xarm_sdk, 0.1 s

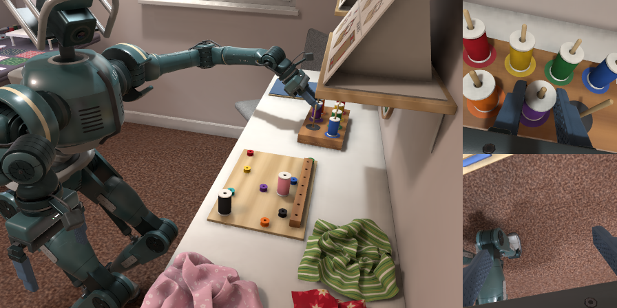R 336 -423 60, 0 0 -100, 0 -100 0, 110. L 634 426 88, 77 2 -64, 3 -100 0, 31. Base. Camera 793 -769 571, -31 81 -50, 93 37 3
right.set_servo_cartesian([335.7, -423.2, 59.6, 180.0, 0.0, -0.1])
right.set_gripper_position(850)
left.set_servo_cartesian([633.8, 426.0, 88.2, 179.8, -50.2, 1.9])
left.set_gripper_position(236)
base.move(0.0, 0.0, 0.0)

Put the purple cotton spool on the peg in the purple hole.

right.set_servo_cartesian([335.9, -423.5, 59.6, 180.0, 0.0, -0.1])
left.set_servo_cartesian([634.4, 425.5, 82.8, 179.9, -50.3, 2.0])
left.set_gripper_position(191)
base.move(-0.1, 0.0, 0.0)
